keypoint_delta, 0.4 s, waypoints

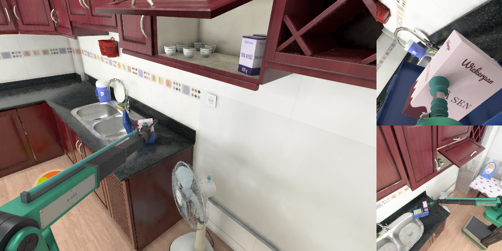R -291 715 1358, -20 7 98, 79 60 12, 0. Camera 1705, 1 47 88, 100 -3 0

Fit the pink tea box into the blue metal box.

R500542513492483498489485500
